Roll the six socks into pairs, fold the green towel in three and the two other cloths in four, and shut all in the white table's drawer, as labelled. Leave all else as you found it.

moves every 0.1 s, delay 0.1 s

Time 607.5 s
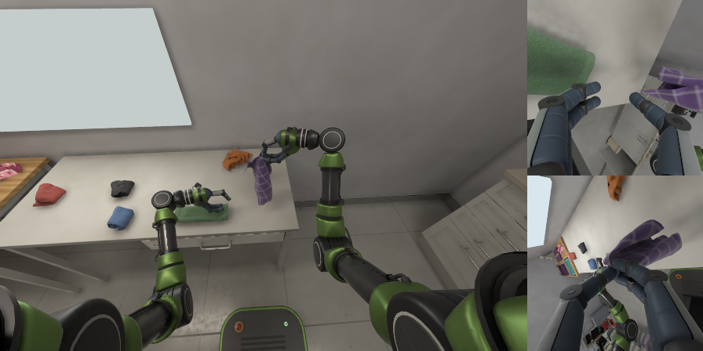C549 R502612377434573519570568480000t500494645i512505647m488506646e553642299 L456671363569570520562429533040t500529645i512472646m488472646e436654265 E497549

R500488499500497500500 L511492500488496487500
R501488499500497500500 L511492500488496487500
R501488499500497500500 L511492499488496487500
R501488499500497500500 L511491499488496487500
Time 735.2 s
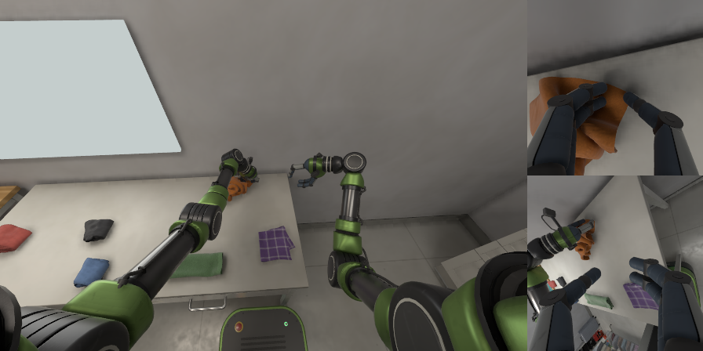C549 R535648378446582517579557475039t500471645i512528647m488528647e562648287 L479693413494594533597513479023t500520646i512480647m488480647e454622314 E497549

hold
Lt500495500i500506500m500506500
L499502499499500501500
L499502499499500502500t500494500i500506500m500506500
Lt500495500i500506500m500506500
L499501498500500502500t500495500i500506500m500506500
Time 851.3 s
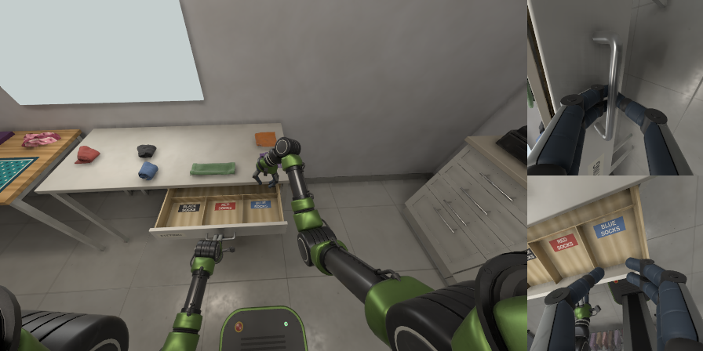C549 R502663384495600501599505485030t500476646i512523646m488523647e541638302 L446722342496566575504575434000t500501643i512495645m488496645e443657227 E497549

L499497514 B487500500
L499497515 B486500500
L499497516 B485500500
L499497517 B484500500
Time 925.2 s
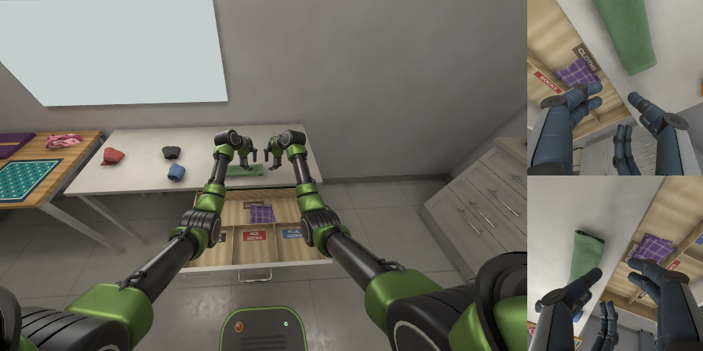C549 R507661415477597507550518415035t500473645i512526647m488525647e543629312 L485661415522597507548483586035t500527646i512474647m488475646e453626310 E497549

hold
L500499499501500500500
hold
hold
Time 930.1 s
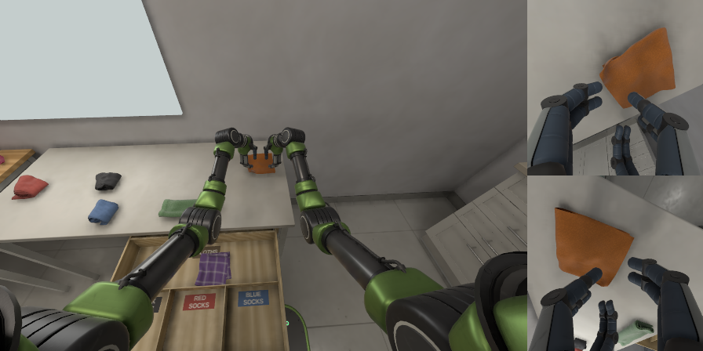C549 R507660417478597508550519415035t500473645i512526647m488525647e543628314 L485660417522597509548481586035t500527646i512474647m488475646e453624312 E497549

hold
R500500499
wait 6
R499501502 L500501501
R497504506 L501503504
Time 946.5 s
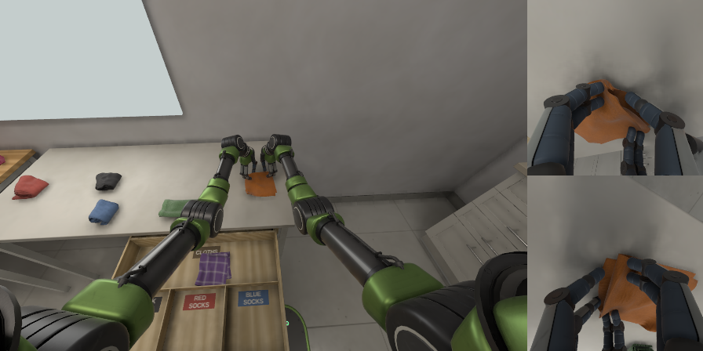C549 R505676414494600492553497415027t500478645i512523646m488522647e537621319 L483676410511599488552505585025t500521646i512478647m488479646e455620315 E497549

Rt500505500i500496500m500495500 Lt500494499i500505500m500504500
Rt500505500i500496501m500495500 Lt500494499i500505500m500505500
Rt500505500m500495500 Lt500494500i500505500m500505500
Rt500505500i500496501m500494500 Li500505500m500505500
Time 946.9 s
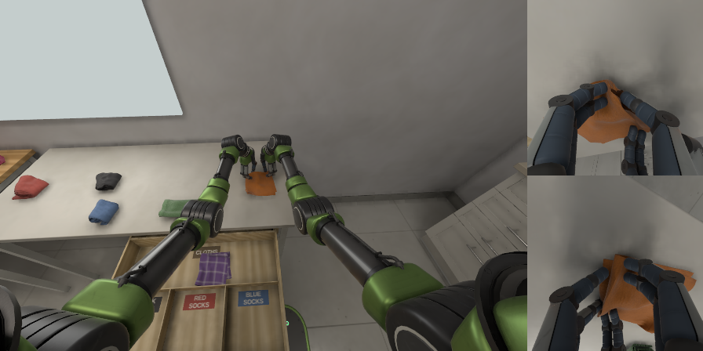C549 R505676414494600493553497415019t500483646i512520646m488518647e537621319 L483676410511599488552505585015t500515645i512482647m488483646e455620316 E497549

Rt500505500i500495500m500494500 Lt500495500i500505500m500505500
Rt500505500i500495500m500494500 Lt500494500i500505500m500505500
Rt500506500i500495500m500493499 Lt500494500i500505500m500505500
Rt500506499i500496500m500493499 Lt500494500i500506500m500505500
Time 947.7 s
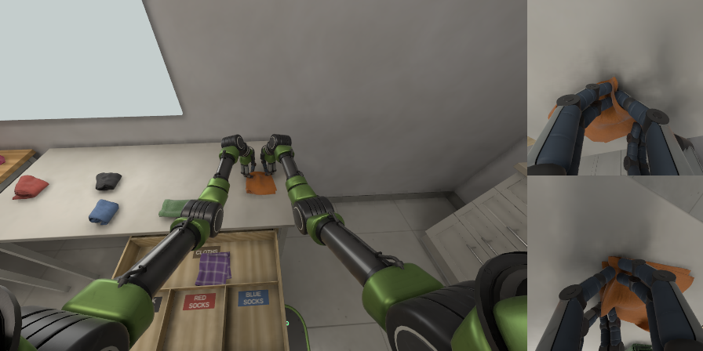C549 R505676414494600493553497415001t500492647i512512647m488508647e537621319 L483676410511599488552505585001t500508647i512488648m488492648e455620316 E497549

Rt500501499i500499500m500493499 Lm500508499
Rt500504498i500498499m500494498 Lt500493497i500506498m500505498
Rt500508497i500495499 Lt500489495i500508497m500506496
Rt500511496i500493498m500493497 Lt500487495i500509497m500507496
Rt500512495i500492497m500492496 Lt500488495i500509497m500508496
L500501499
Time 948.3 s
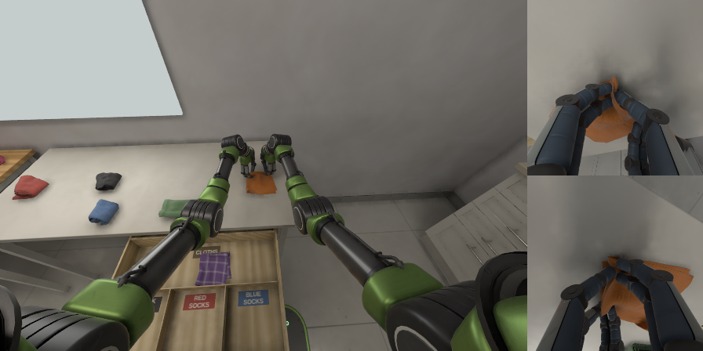C549 R505676414494600493553497415000t500493647i512510647m488507648e537621319 L483676410511599488552505585000t500507647i512488647m488492648e455620316 E497549

hold
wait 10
R501498498t500508496i500496499m500494497 Lt500487494i500510497m500510496
R501495498t500496498i500506500m500505499 Lt500484492i500513495m500512494
R501493498t500480500i500518501m500519500 Lm500513494
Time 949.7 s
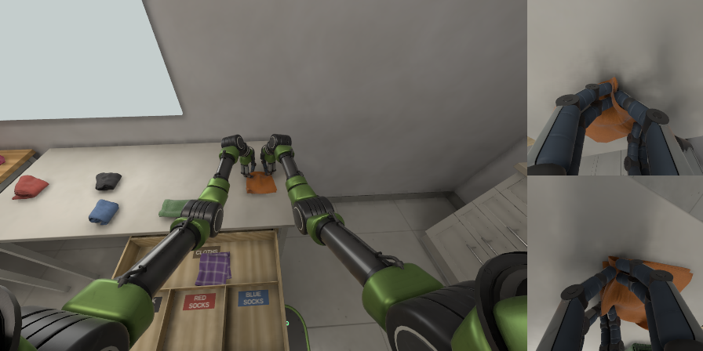C549 R505676414494600493553497415000t500493646i512509646m488508647e537621319 L483676410511599488552505585000t500507647i512488647m488492648e455620316 E497549

R500492498t500475500i500522501m500524500
R499494499499500501500t500477500i500519500m500521500 Lt500484492
R497496499498500502500t500488499
R497498500496499502500
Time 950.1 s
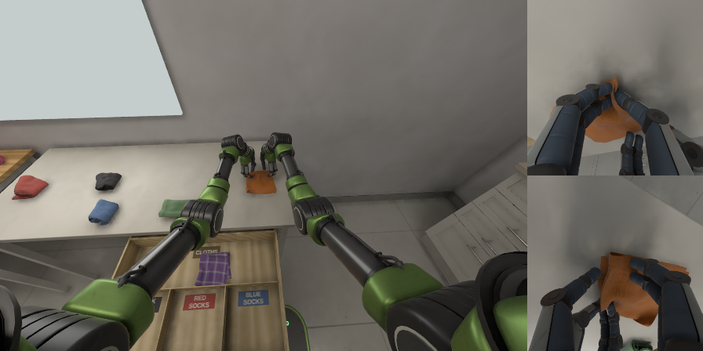C549 R504674414493599492553497415046t500468646i512531647m488531647e537621319 L483676410511599488552505585000t500507647i512489647m488492647e455620315 E497549

R497499499496499502500
R497499499496499502500 L500498498
R497499499496499502500 L500496498
R497499500496499502500 L500493497
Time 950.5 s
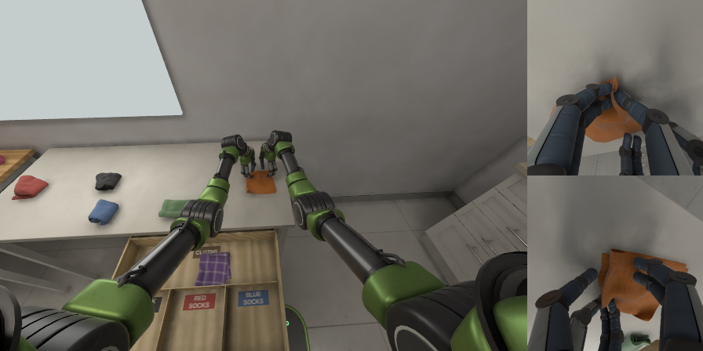C549 R503674414491599487554494416049t500466645i512533646m488533647e537617321 L483676409511599488552505585000t500507647i512489647m488492647e455620315 E497549

R497498500497499502500 L500492497
R497498499497500502500 L500491496
R497498498497500502500 L500491497
R497498499496500502500 L500491497
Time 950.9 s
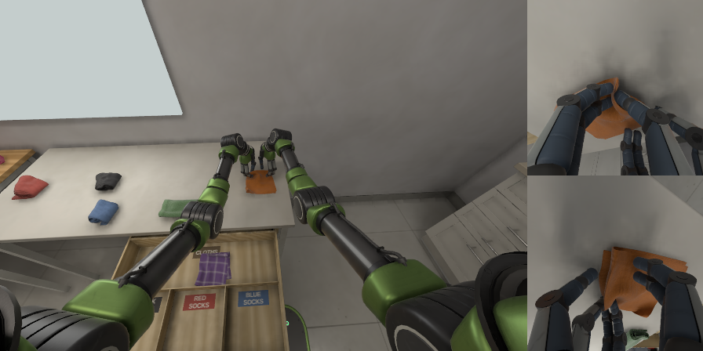C549 R502674414489598483555492417049t500466645i512533646m488533647e537614323 L483674409511599488552505585000t500507647i512490647m488492648e455621314 E497549

R497499499496499502500 L500491497
R497499499496499502500 L500491497
R498499499497499501500 L500491497
R498499498498500501500 L500490498
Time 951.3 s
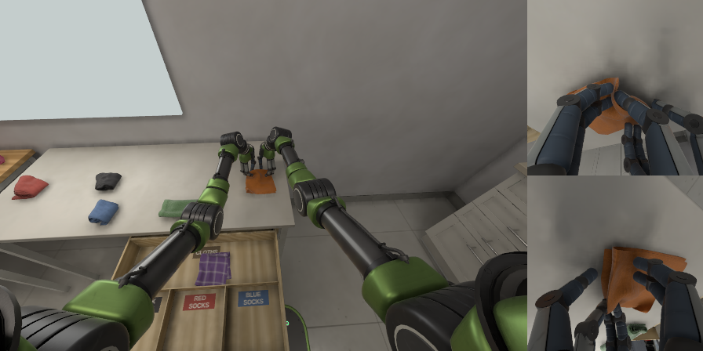C549 R501674414487597478556489418050t500466645i512533646m488533647e536607327 L483671408511599488552505585000t500507647i512490647m488492648e455621314 E497549

L500491498
L500493498
L500496498
hold
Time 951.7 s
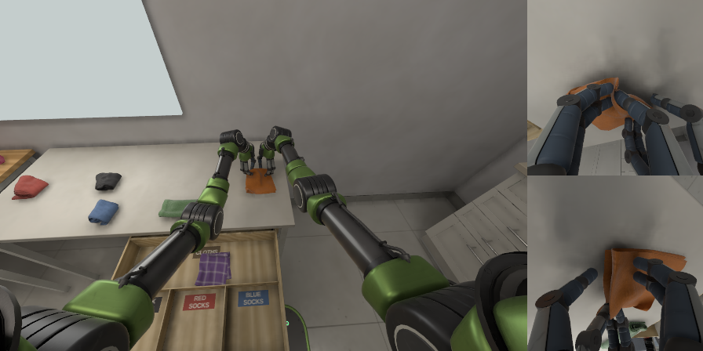C549 R501674414487596477556488418050t500466645i512533646m488533647e536606328 L483669408511599488552505585000t500507647i512490647m488492648e455621314 E497549

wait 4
R501498497
hold
hold
R500498497
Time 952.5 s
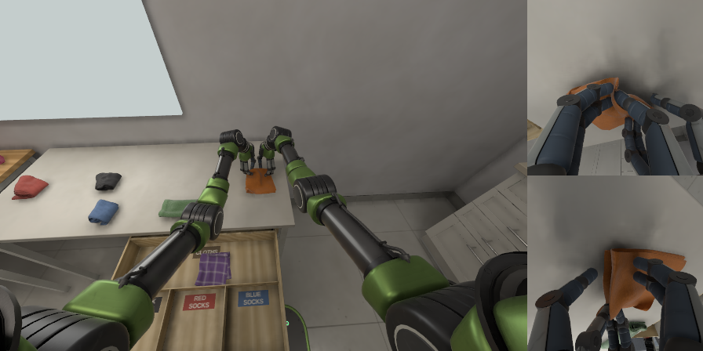C549 R501674414487596477556488418050t500466645i512533646m488533647e536606328 L483669408511599488552505585000t500507647i512490647m488492648e455621314 E497549

hold
hold
hold
R501500497
R501502497
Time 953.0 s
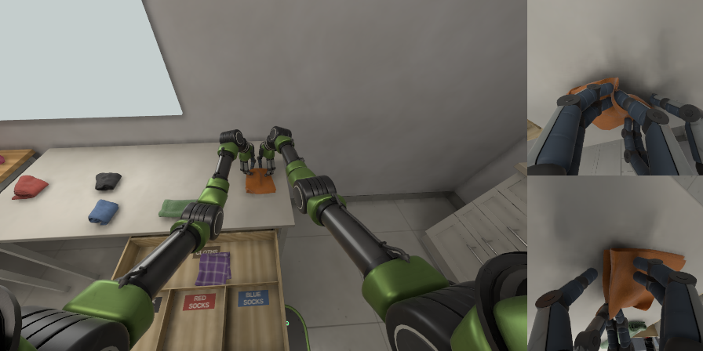C549 R501673414487596477555488418050t500466645i512533646m488533647e536607328 L483669408511599488552505585000t500507647i512490647m488492648e455621314 E497549

R501504496500500499500
R500504496
R501502494499499498500
R503500492498499498500
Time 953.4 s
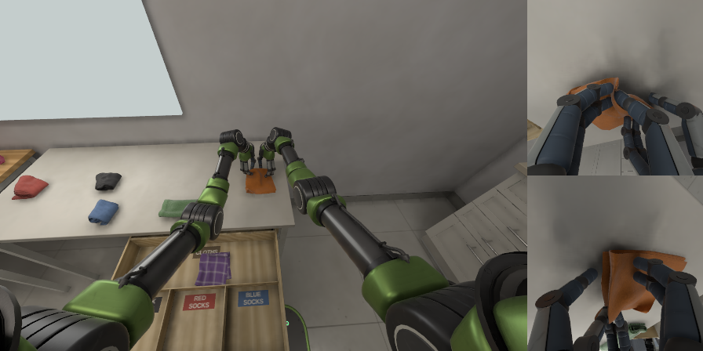C549 R501675414487597477555488418050t500466645i512533646m488533647e536607327 L483669408511599488552505585000t500507647i512490647m488492648e455621314 E497549

R504498491498499497500
R504498491498500498500
R503498493498500498500
R502499495
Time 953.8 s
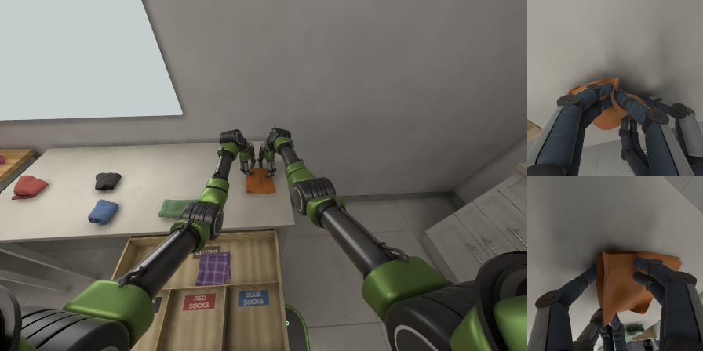C549 R502675411490596475556484418050t500466645i512533646m488533647e536609326 L483669408511599488552505585000t500507647i512490647m488492648e455621314 E497549

hold
hold
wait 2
L500496499
L501494499
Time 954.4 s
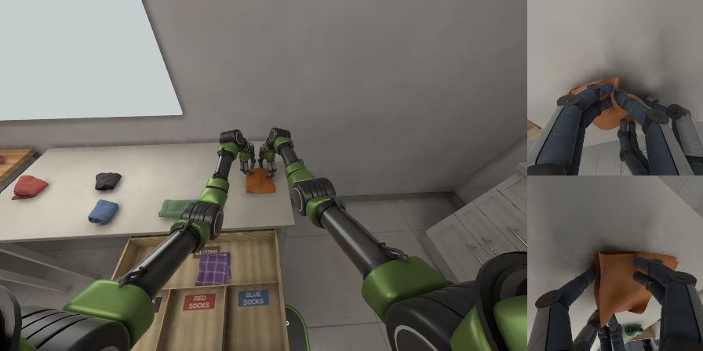C549 R502675411491596474556483419050t500466645i512533646m488533647e536608327 L483669408511599488552505585000t500507647i512490647m488492648e455621314 E497549

L501491500
L501491500
L501491500
L501492499
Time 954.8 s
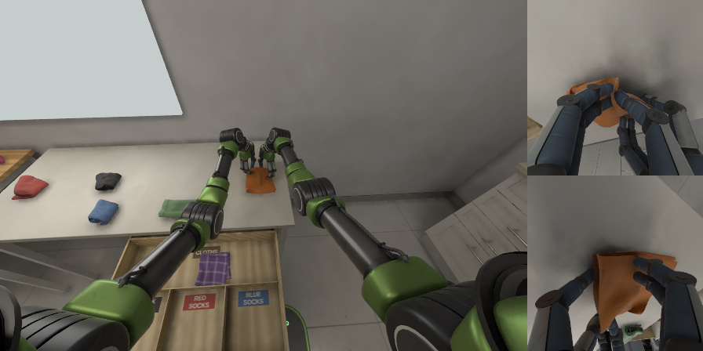C549 R502675411491596474556483419050t500466645i512533646m488533647e536608327 L483667408511599488552505585000t500507647i512490647m488492648e455621314 E497549

L501494499
hold
L500498499
hold
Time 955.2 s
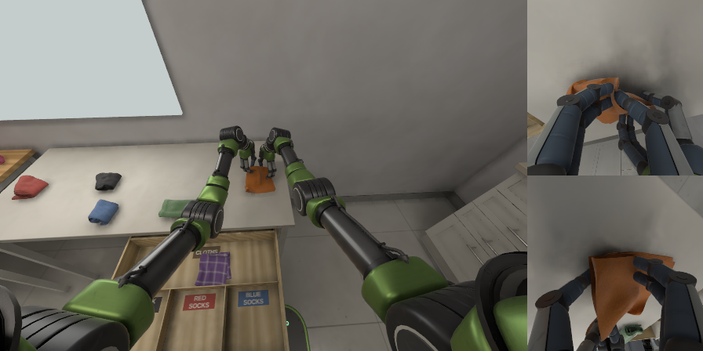C549 R502675411491596474556483419050t500466645i512533646m488533647e536608327 L484665408511599488552505585000t500507647i512490647m488492648e455620315 E497549

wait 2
R500499498501500501500t500505500i500495500m500495500
R500498498502500501500
R500498499503500501500t500505500m500495500
R500498499503501501500t500505500i500495500m500495500
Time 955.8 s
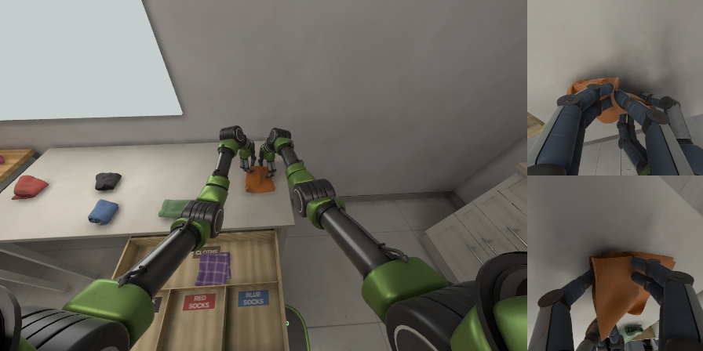C549 R502675411490596475556484418042t500470645i512529646m488529647e536609326 L483665408511599488552505585000t500507647i512490647m488492648e455620315 E497549

R500498500503501501500t500505500i500495500m500495500
R500499499503501501500t500505500i500495500m500495500
R500499500503501501500t500505500i500495500m500495500
R499498500503501501500t500505500i500495500m500495500
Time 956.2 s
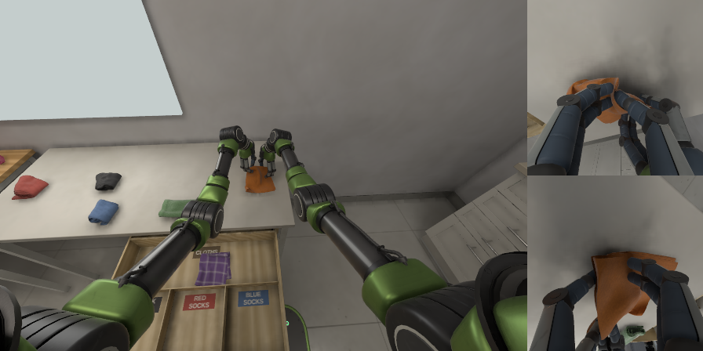C549 R502675411489597478555488417031t500476645i512524646m488524647e537612324 L483665408511599488552505585000t500507647i512490647m488492648e455620315 E497549

R499498500503500501500t500505500i500495500m500495500
R499498499503500501500t500505500i500495500m500495500
R500499499504500502500t500505500i500495500m500494500
R500499500504501502500t500505500i500495500m500494500
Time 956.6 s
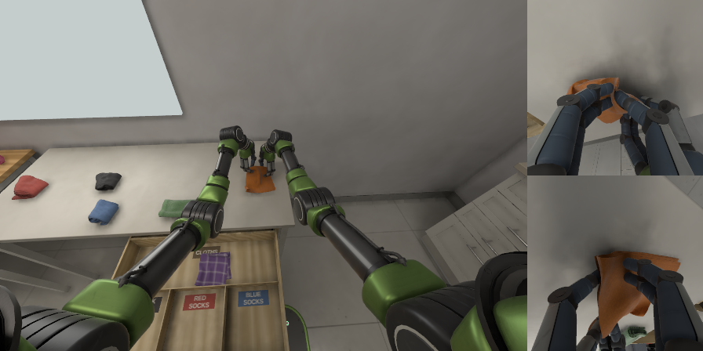C549 R502675412488598481555491417020t500481645i512519646m488518647e537615323 L483665408511599488552505585000t500507647i512490647m488492648e455620315 E497549

R500499500t500505500i500495500m500494500
R499498500503501501500t500505500i500495500m500494500
R499498500503501501500t500505500i500495500m500494500
R499498500503501501500t500505500i500495500m500494500
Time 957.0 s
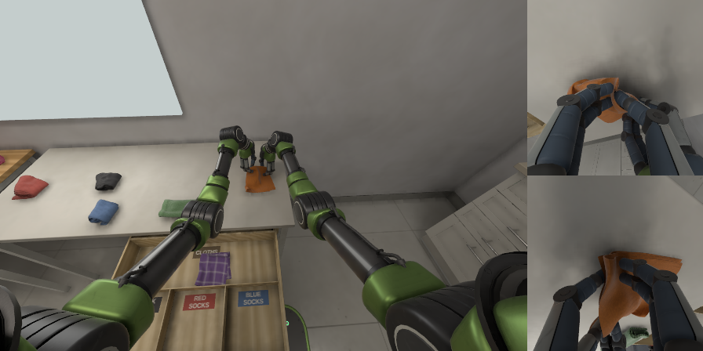C549 R501674413486598486554496416007t500488645i512513647m488511647e538618321 L483665408511599488552505585000t500507647i512490647m488492648e455620315 E497549

R500499500503501501500t500505500i500495500m500494500
R500499500503501501500t500505500i500495500m500494499
Rt500506500i500494500m500493499
Rt500502499i500493499m500492499
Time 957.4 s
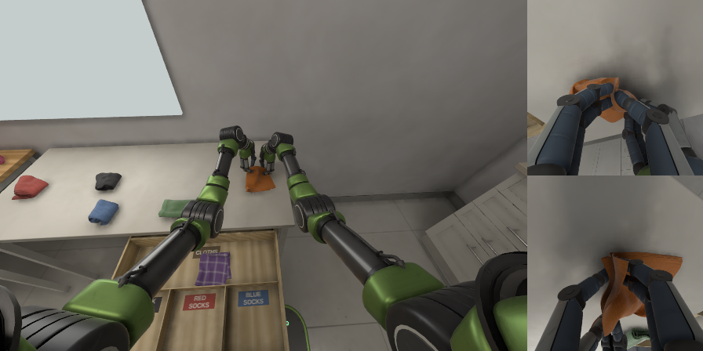C549 R501674413485598489553499415002t500490647i512510647m488508648e538620320 L483665408511599488552505585000t500507647i512490647m488492648e455620315 E497549

Ri500492499
Rt500504498i500496498m500495498
Rt500509497i500495498m500494497
Rt500513495i500493496m500492495
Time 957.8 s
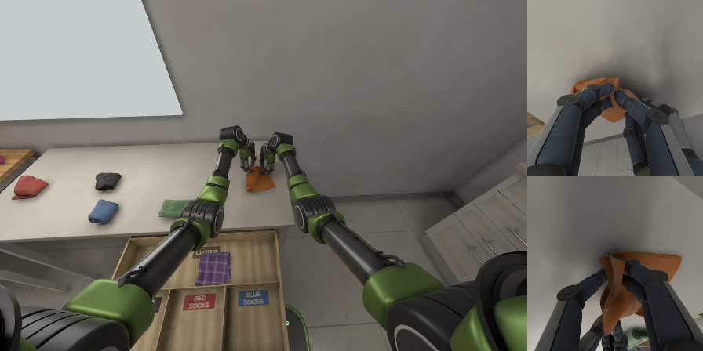C549 R501674413485598489553499415000t500490647i512508648m488506648e538620319 L483665408511599488552505585000t500507647i512490647m488492648e455620315 E497549

Rt500513495
Ri500492496
Rt500512495
Rm500490496
hold
hold
R500499500
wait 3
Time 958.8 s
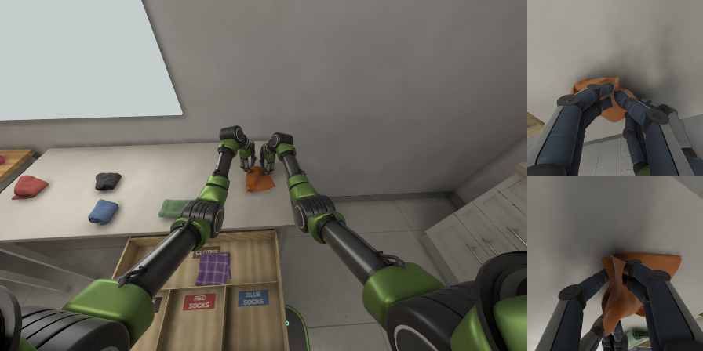C549 R501674414485598489553499415000t500490647i512509647m488507648e538620320 L483665408511599488552505585000t500507647i512490647m488492648e455620315 E497549

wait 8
R501496496502499501500t500513494i500490496m500489495 L499499498502500499500
R501492494503498501500t500516493i500488495m500487494 L498498498503499497500
R503487491504498502500i500487495m500486494 L497497497505499496500
R503483489505497502500t500517493 L496495496506498495500
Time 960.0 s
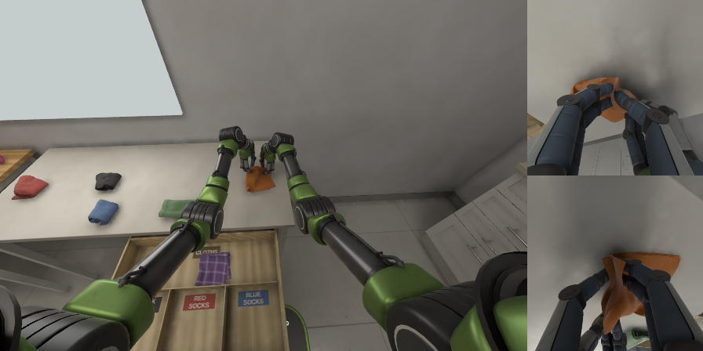C549 R501674413484598491554501416000t500491646i512508647m488507648e538622318 L483665408512599489552503585000t500507647i512490647m488492648e455621314 E497549

R504482487505498503500 L496494495507498495500
R503481487505498503500t500517492 L497493494506498495500
R503481487505498503500 L498492494506499496500
R502481488505498503500 L498492494506499496500
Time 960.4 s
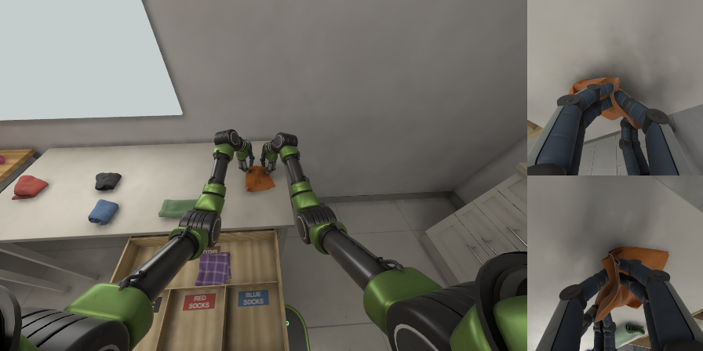C549 R503667409481598497556508417000t500491647i512508648m488507648e541629312 L482663407519598497550493587000t500507647i512490647m488492648e453628309 E497549

R502481488505499503500 L498491493506500496500
R502481488504500503500 L498489491506500496500
R502480488504500504500 L498487490506500497500
R502480488504500504500 L498486488505500497500
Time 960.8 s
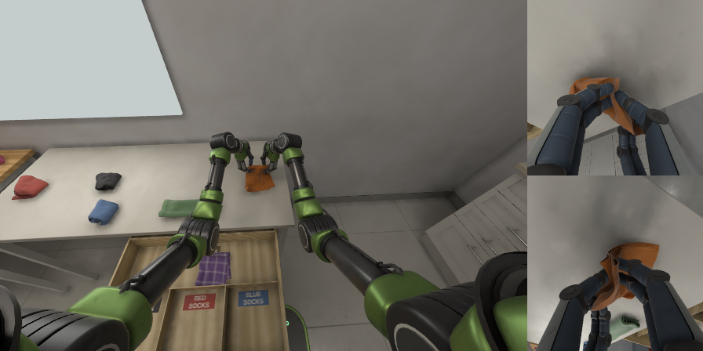C549 R503662406478598501556514419000t500491647i512508648m488507648e542632309 L482660406523597503549486586000t500507647i512490647m488492648e451631305 E497549

R501480488505500504500 L499485487505500497500
R501482488504500503500 L499484487504500497500
R501484490504500503500 L499486489503500498500
R501489493 L499489491502500499500
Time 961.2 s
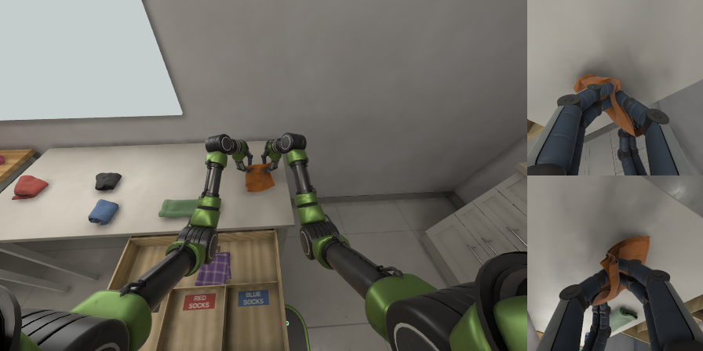C549 R503655402474596507556521420000t500491647i512508648m488507648e543637304 L482655402526596510548478585000t500507647i512490647m488492648e450636300 E497549

R501493496
hold
hold
L500499499
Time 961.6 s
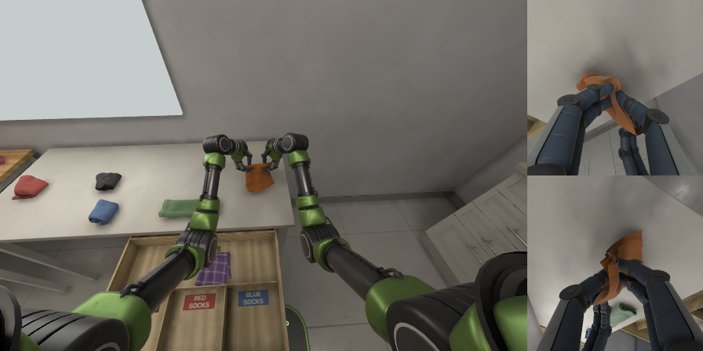C549 R503653401473596509555523420000t500491647i512508648m488507648e543637304 L481653400527596511548477585000t500507647i512490647m488492648e450637300 E497549

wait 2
R500496499 L500497499
R500490499e500491501 L500491499e500491501
R500481499e500482501 L500482499e500482501
R500472499e500474502 L500472499e500474501
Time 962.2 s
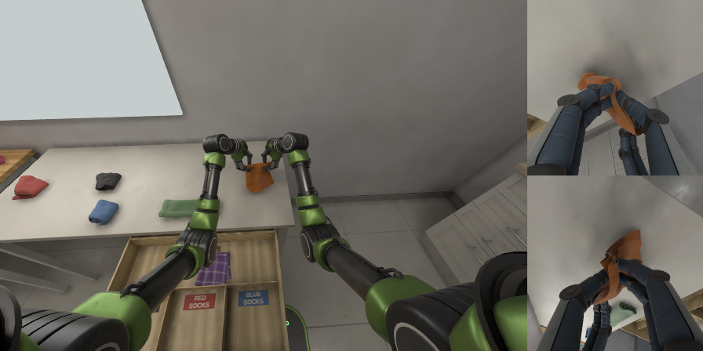C549 R503652401473596508555523420000t500491647i512508648m488507648e543638304 L481652400527596511548477585000t500507647i512490647m488492648e450637300 E497549

R500468499e500471502 L500467498e500471502
R500467499e500471503 L500467498e500471502
R500471499e500472502 L500470499e500472502
R500473499e500473501 L500473499e500473501
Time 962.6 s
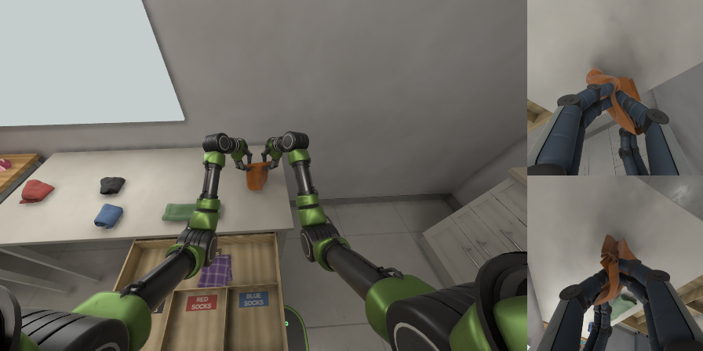C549 R503651401473596509555523420000t500491647i512508648m488507648e543638304 L481651400527596511548477585000t500507647i512490647m488492648e450637300 E497549

R500477499e500474500 L500477499e500474500
R501483499e501477499 L500483499e499478499
hold
hold
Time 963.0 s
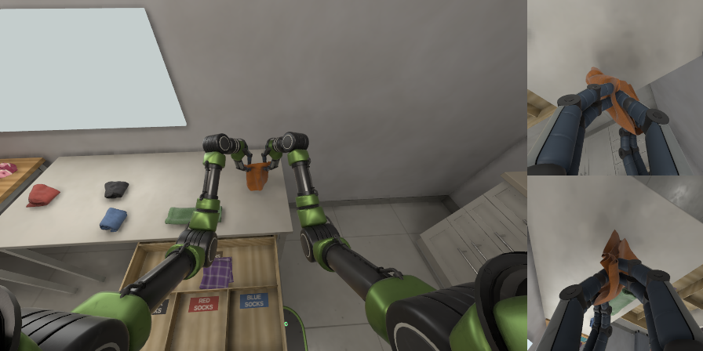C549 R503653401473596508555523420000t500491647i512508648m488507648e543637304 L482653400527596511548477585000t500507647i512490647m488492648e450637300 E497549

hold
R500498499
hold
hold
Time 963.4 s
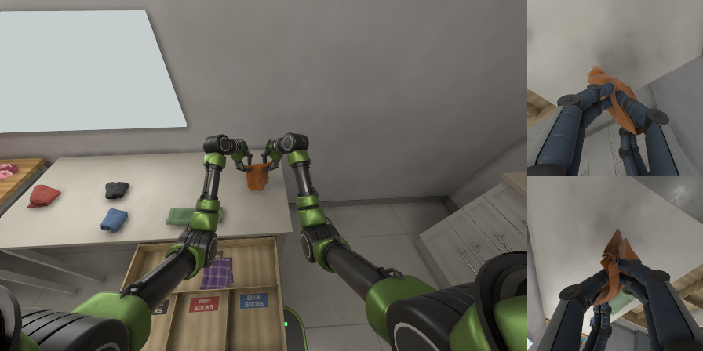C549 R503653401473596508555523420000t500491647i512508648m488507648e543637304 L482653400527596511548477585000t500507647i512490647m488492648e450637299 E497549

hold
hold
hold
hold
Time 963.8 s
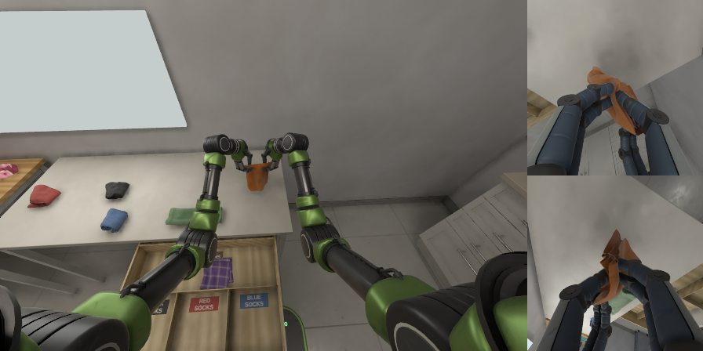C549 R503653401473596508555523420000t500491647i512508648m488507648e543637304 L482653400527596511548477585000t500507647i512490647m488492648e450637300 E497549

hold
hold
hold
hold
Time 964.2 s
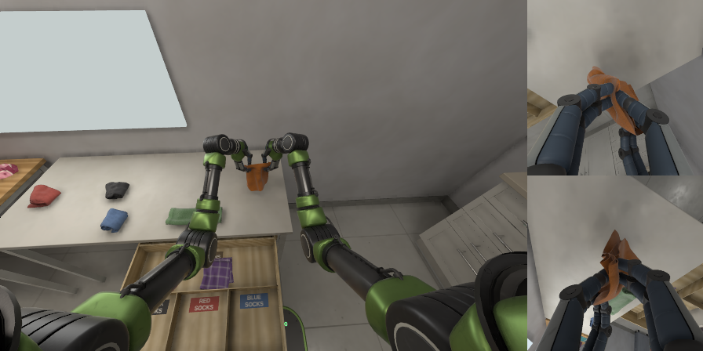C549 R503653401473596508555523420000t500491647i512508648m488507648e543637304 L482653400527596511548477585000t500507647i512490647m488492648e450637300 E497549

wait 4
B499500500
B492501500
B482503500
B469505500
B458507500
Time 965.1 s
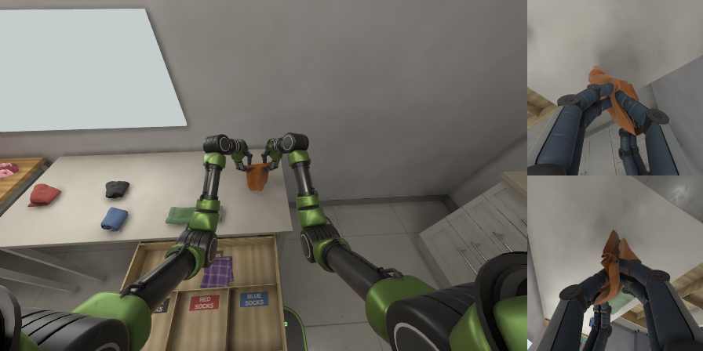C549 R503654400472596508555523420000t500491647i512508648m488507648e543637302 L481653399527596510548477585000t500507647i512490647m488492648e450637297 E497549

B448508500
B441510500
L499500499 B435511500
B432511499
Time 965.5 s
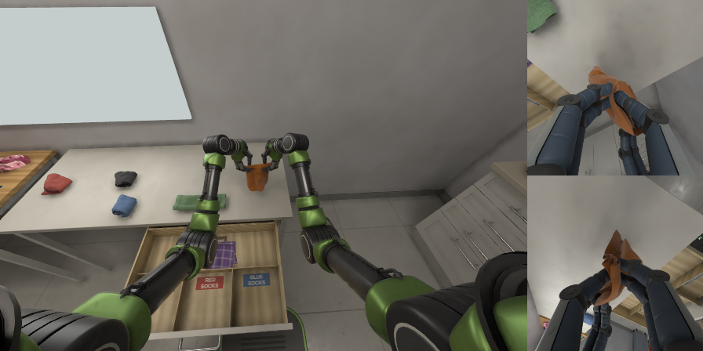C549 R503653401473596509555523420000t500491647i512508648m488507648e543637303 L482652399527596511548477585000t500507647i512490647m488492648e450637299 E497549

B431511499
B433511500
B437510500
B443509500
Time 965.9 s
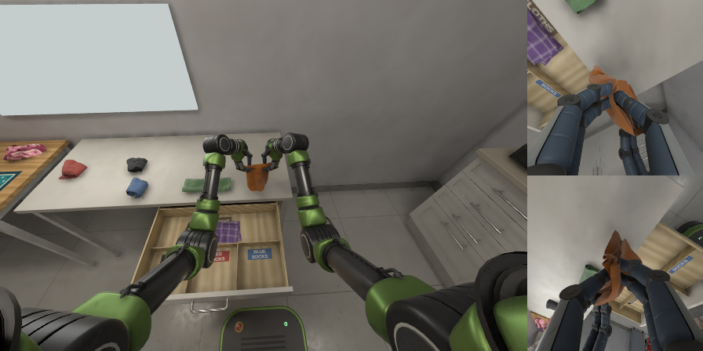C549 R503653401473596508555523420000t500491647i512508648m488507648e543637304 L481653400527596511548477585000t500507647i512490647m488492648e450637300 E497549

B450508500
B459506500
B470504500
B483503500
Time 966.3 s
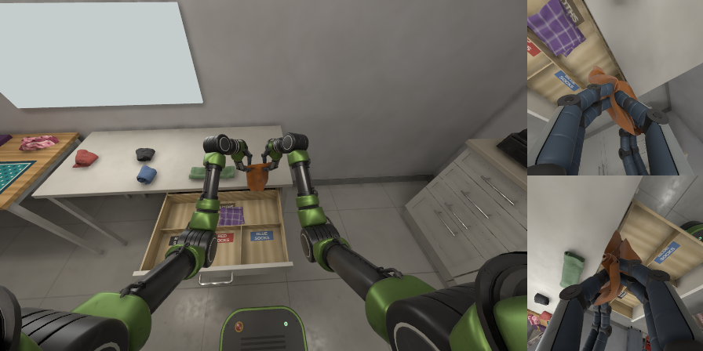C548 R503653402473596509555523420000t500491647i512508648m488507648e543637304 L482653401527596511548477585000t500507647i512490647m488492648e450637300 E497549

hold
hold
hold
hold
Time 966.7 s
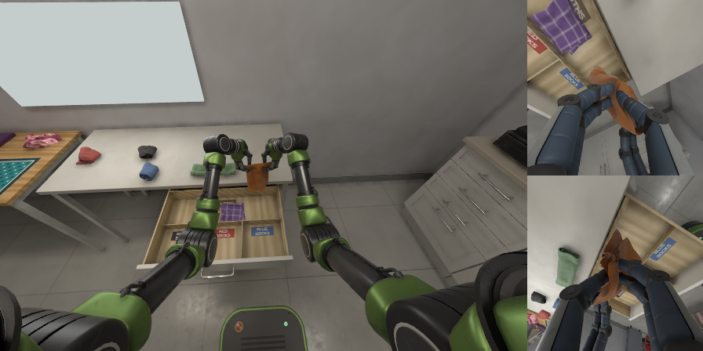C549 R503653402473596508555523420000t500491647i512508648m488507648e543637304 L481653401527596511548477585000t500507647i512490647m488492648e450636300 E497549

hold
hold
hold
hold
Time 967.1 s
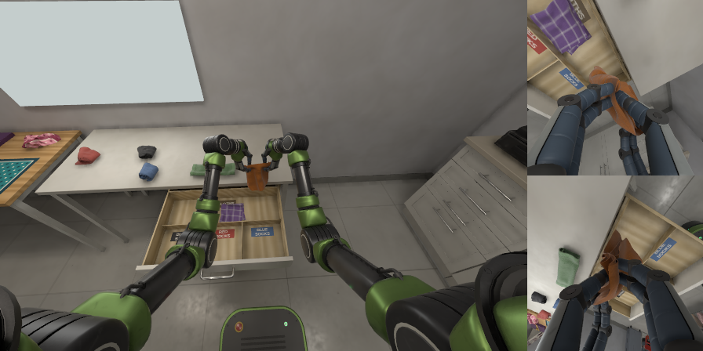C549 R503653401473596509555523420000t500491647i512508648m488507648e543637304 L481653400527596511548477585000t500507647i512490647m488492648e450637300 E497549

hold
hold
hold
hold
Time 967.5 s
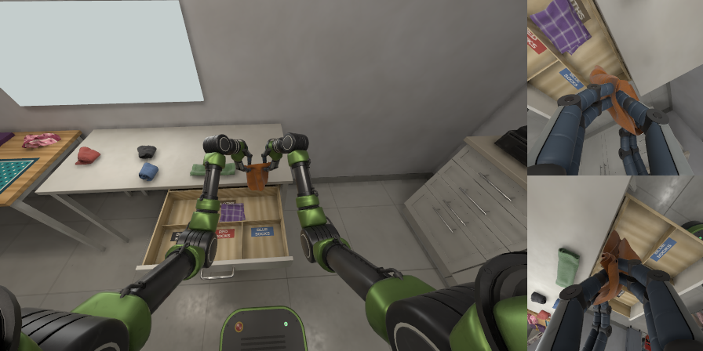C549 R503653401473596508555523420000t500491647i512508648m488507648e543637304 L481653400527596511548477585000t500507647i512490647m488492648e450637299 E497549

hold
hold
hold
hold
hold
